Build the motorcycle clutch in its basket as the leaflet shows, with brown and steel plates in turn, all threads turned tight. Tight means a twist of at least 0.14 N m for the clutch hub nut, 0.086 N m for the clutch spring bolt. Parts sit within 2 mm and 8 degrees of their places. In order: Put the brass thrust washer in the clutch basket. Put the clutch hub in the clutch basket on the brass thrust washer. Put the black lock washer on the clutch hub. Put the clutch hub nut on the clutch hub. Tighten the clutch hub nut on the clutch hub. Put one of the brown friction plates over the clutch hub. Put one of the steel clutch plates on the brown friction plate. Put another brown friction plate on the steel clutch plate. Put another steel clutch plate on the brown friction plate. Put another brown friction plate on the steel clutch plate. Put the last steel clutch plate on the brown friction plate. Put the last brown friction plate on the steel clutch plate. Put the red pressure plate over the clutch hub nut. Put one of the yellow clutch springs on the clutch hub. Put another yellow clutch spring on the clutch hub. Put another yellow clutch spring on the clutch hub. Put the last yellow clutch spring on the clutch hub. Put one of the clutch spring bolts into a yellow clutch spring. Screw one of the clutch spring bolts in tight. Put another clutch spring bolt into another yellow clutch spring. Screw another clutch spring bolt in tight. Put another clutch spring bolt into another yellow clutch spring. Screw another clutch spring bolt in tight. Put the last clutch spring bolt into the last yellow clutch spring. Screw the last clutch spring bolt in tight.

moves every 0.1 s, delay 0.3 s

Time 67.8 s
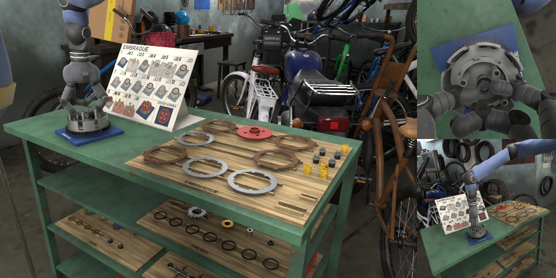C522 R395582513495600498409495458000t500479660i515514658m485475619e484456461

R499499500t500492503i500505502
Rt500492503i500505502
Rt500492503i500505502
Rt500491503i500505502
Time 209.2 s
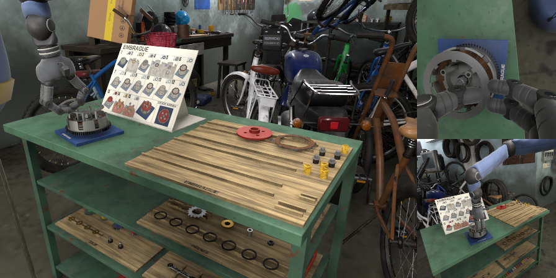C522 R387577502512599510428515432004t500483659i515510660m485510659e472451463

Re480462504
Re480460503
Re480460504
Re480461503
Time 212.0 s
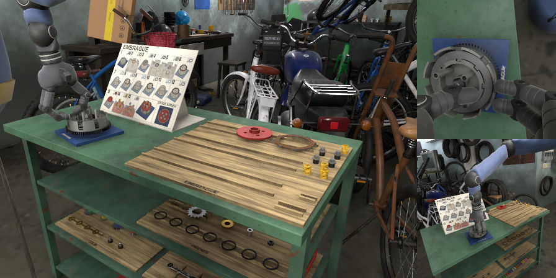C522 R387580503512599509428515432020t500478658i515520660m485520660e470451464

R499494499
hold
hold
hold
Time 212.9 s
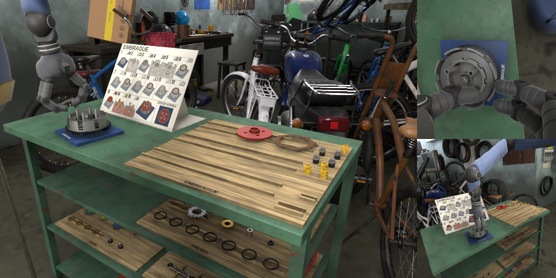C522 R387574502512599509428515432021t500478658i515520660m485521660e469442464

R554498494499503501500t500473514i500522510m500521510e550496487
R559499493499503502500t500472507i500522503m500522503e556497483
R562499493499503502500t500476502i500528502m500527502e560498479
R563500493499503502500t500483500i500520501m500521501e556498477
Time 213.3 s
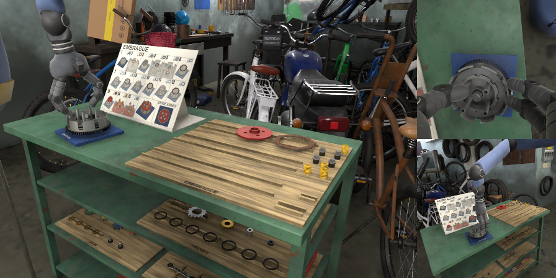C522 R401573501511599509427514433065t500457670i515545675m485545675e482441461

R563500493499503501500i500512500m500512500
R563500493499503501500
R562500493499503501500t500498500
R563500493499503501500t500499500e549499469
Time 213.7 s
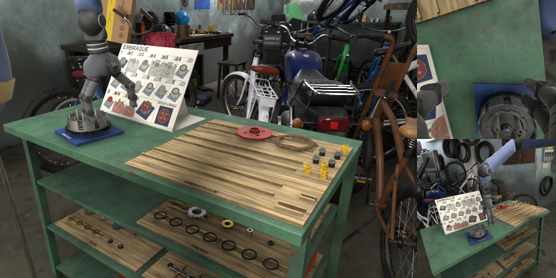C522 R430573498509599507424511437130t500423677i515575678m485575679e512438450

R562500493499503502500e547498467
R562500493499503502500e543499467
R562501493499503501500e541501466
R563500494499503501500e539502465
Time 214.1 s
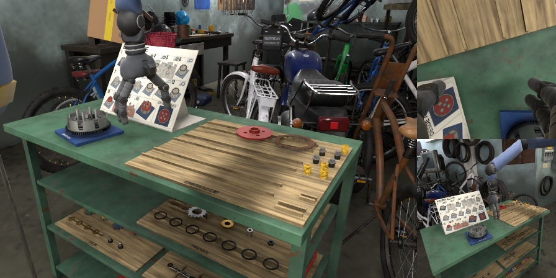C522 R453574496507600506421509439134t500421677i515577678m485577678e528438440

R563501493499503501500e536502465
R563500493499503501500e533500465
R563500494499503501500e530500466
R562501493499503501500e527502468
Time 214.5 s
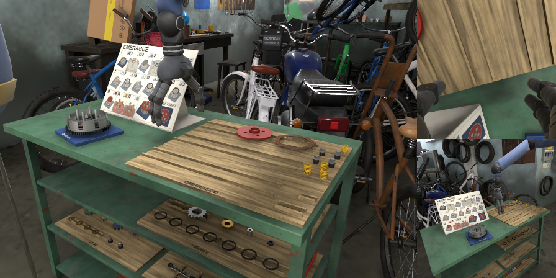C522 R480575493505600504418506443134t500421677i515577678m485577678e546437426

R562501493499503501500
R562501493499504501500
R563503493499504501500
R563503493499503501500e515503477
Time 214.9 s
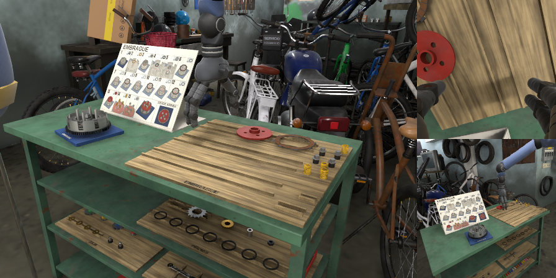C522 R507575490502600502416503446134t500421677i515577678m485577678e559437411

R561504493499503501500
R559504494
R553506494500502500500
R546507495e505505492
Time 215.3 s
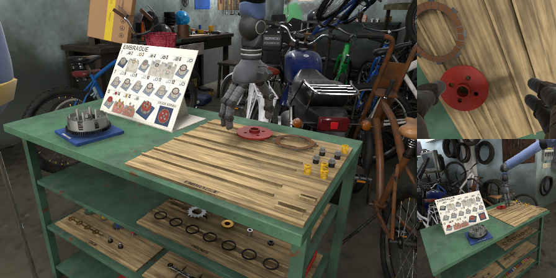C522 R533577488500600500413500450134t500421677i515577678m485577678e568438399

R536508495500501499500
R527509497
R516510497
R509508498
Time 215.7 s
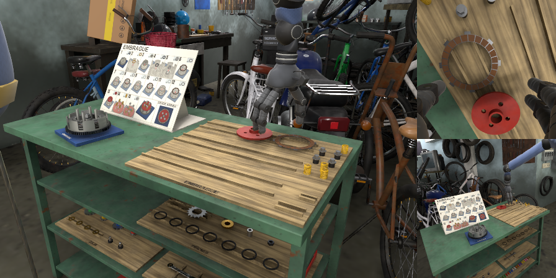C522 R556580485498600499412498453134t500421677i515578678m485577678e572440392

R503503499
hold
hold
hold
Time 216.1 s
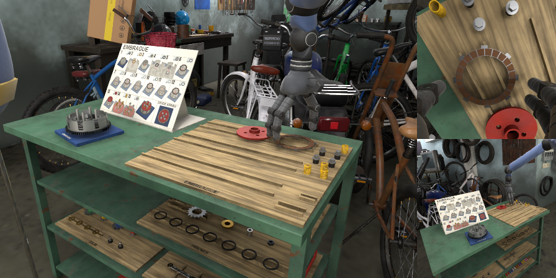C522 R565585485499600499412498453134t500421677i515578678m485577678e573442391

hold
hold
R498508500
R496517500
R496518499
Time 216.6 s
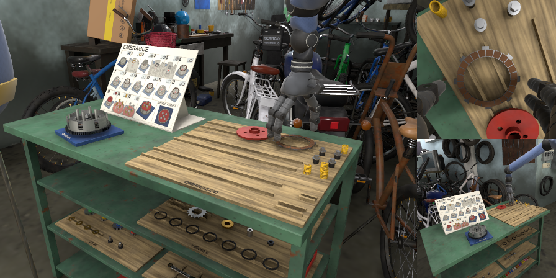C522 R565585484499600499412499453134t500421677i515578678m485577678e573442391

R498512499
R499505499
hold
R499499499
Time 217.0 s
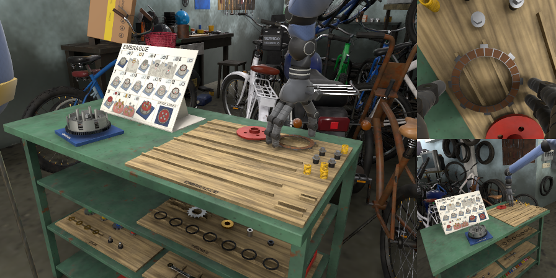C522 R564591485499600499412499453134t500421677i515578678m485577678e572445393

hold
Rt500503500i500496500
Rt500504501i500492502
Ri500492502
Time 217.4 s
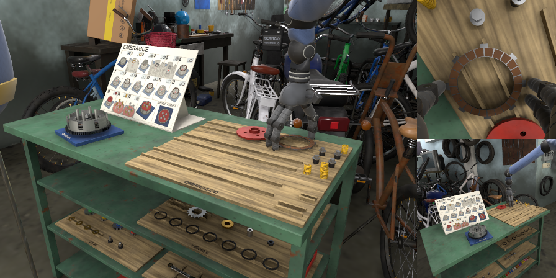C522 R564593485499600499412499453133t500421677i515576678m485578678e572446393

Ri500492502
hold
hold
Ri500495501
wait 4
R499499499
R499495499
R500489499
R499480500t500503501i500496501
R498475499i500495501
R498476499e500490499
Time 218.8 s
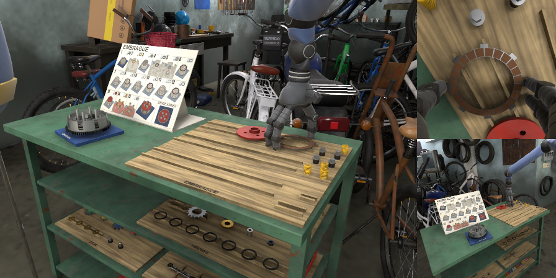C522 R564592485499600499412499453130t500423677i515572679m485578678e572446393

R499481500i500494501e499491501
R499489500
Ri500494501
hold
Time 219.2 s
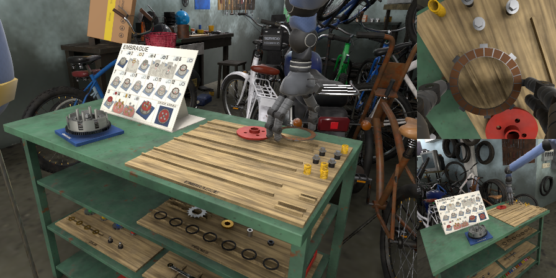C522 R564584485499600500412499453129t500423678i515572680m485578678e573442390

R499498499
hold
hold
hold
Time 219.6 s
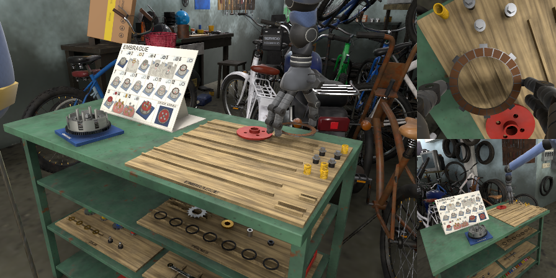C522 R564582485499600500412499453129t500423678i515571680m485578678e573440390

R499497499
hold
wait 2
R492489501
R483481502500499500500
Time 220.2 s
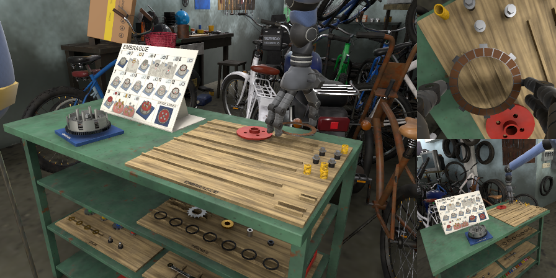C522 R564581485499600499412499453129t500423678i515571680m485578678e573440390

R469478504
R457481506500499500500
R445484509500498500500e488495521
R438487510499498500500e485495526
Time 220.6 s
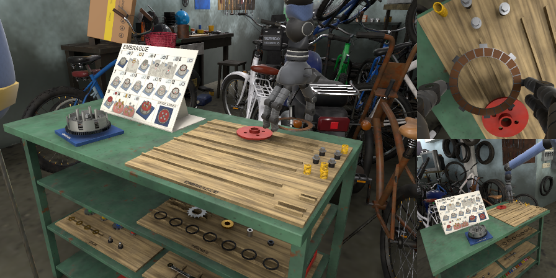C522 R560577485499600500412499452129t500423678i515571680m485578678e573438390

R434489510499498500500e483496528
R433492510500498500500e482499528
R433493510500497500500e479500531
R434494510e477500532
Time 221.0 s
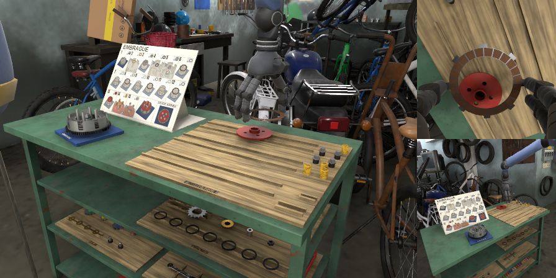C522 R537571489499600499413499450129t500423678i515571680m485578678e569435396

R433495510500498501500e475502533
R433497510500497501500e473505534
R434496510e471504534
R433497510500498501500e466504536
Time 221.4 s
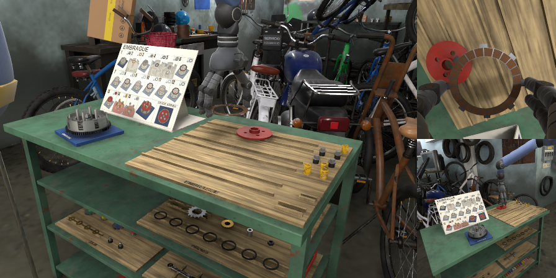C522 R510569494500600499415500448129t500423678i515571680m485578678e561433409

R433497509500497500500
R433497510500497500500
R433497510500498501500
R434497510500498501500e458504533
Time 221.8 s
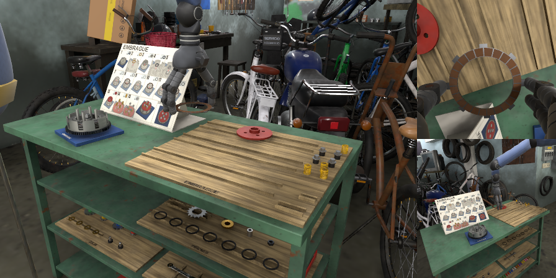C522 R482568498500600499417499445129t500423678i515571680m485578678e548434423

R433497510500497500500
R433498510
R433499509500498500500
R434498510500498500500e452507527
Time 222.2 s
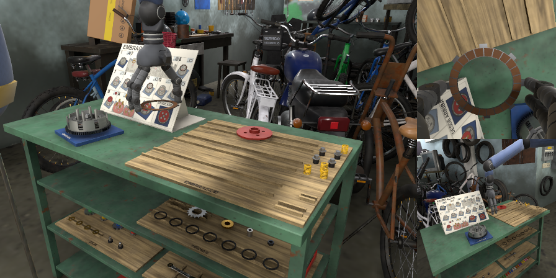C522 R455568503500600499419499442129t500423678i515571680m485578678e532436438

R435499510501497500500e447505526
R436500509e448506523
R441502508501498501500e451509519
R448501508
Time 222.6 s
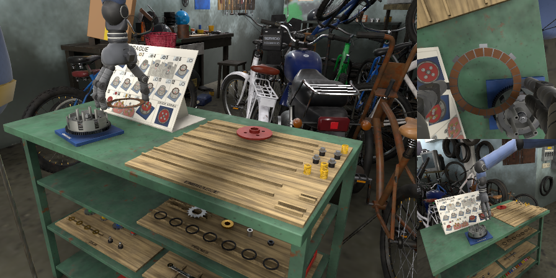C522 R427567507500600498421499439129t500423678i515571680m485578678e511438450

R458503506
R467503504500500500500
R477505502
R485505501
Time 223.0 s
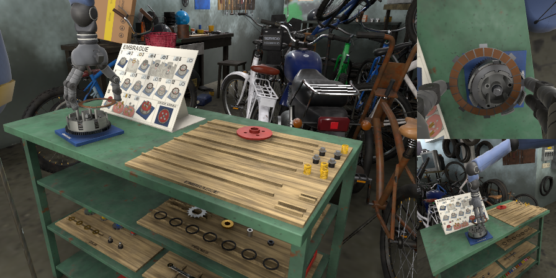C522 R404569511500600499422499437129t500423678i515571680m485578678e491440459

R493504500
hold
hold
hold
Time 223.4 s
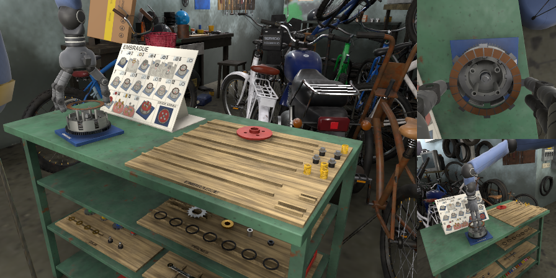C522 R395571512500600498422499437129t500423678i515571680m485578678e481443462

R499498500
hold
R500499500
hold
hold
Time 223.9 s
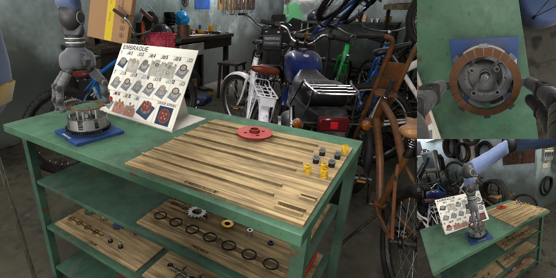C522 R395571512500600499422499437129t500423678i515571680m485578678e481443462

hold
R498507500
R498515500
R498520499
R499518499
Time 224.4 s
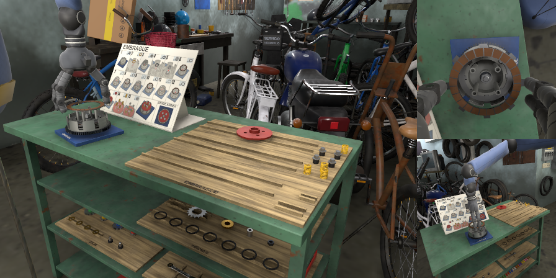C522 R395571513500600499422499437129t500423678i515571680m485578678e481443462

R499514499501500499500
R499508499
hold
R499500499
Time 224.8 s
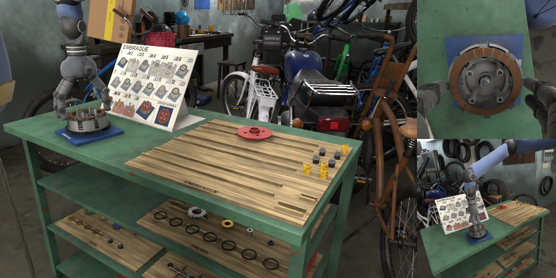C522 R395579513500600498422499437129t500423678i515571680m485578678e480448462

hold
hold
hold
hold
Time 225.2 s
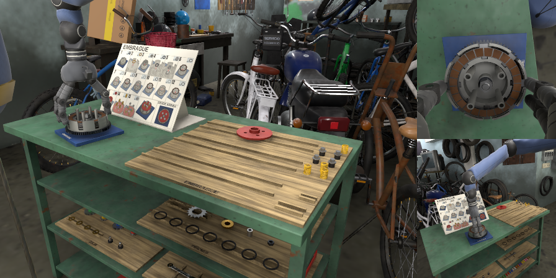C522 R395581513500600499422500437129t500423678i515571680m485578678e479450462

R498500498
Re497499500
hold
hold
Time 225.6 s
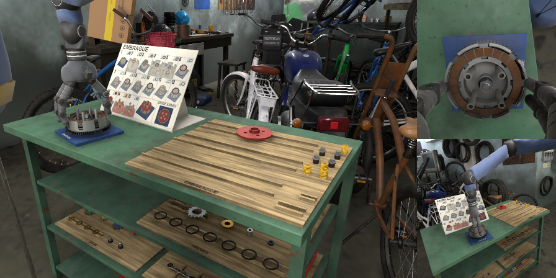C522 R395581513500600499422500437129t500423678i515571680m485578678e479450462

hold
Rt500502501i500496501
Rt500501500i500499500
Rt500499500i500501500m500501500
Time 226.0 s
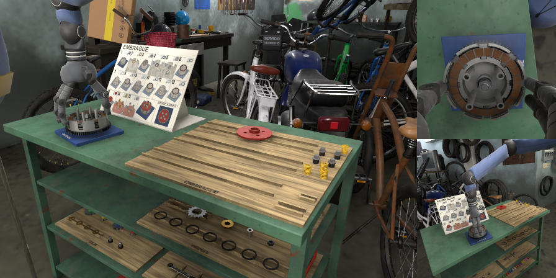C522 R395582512500600499422500437129t500423678i515571680m485578678e479449462

Rt500498500i500502500m500503500
Rt500497500i500503500m500502500
Rt500498500
R499497499i500504499
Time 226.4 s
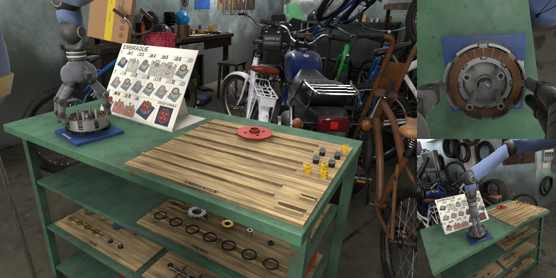C522 R395582512500600499422500437130t500422678i515572680m485578678e479449462

R499490499t500499499i500504499
R499483499i500504499
R499479499i500503499
R499480499
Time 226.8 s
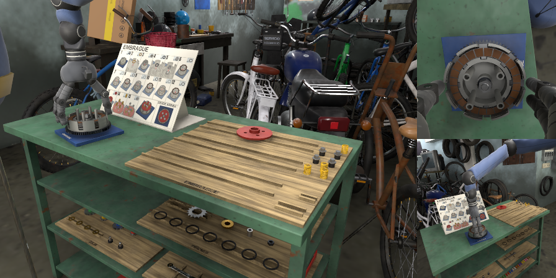C522 R395581512500600499422500437136t500419678i515576679m485580678e479449462

R499486500
Ri500501500
hold
hold
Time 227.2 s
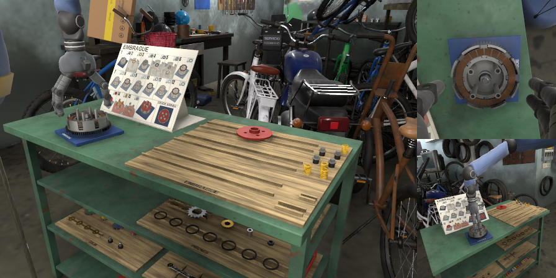C522 R395573512500600500422500437139t500419677i515579678m485580678e480445462

R509499494t500505500i500496500m500495500
R520499488
R533499483500499501500i500496500
R541499480500498501500t500502500i500496500m500497500
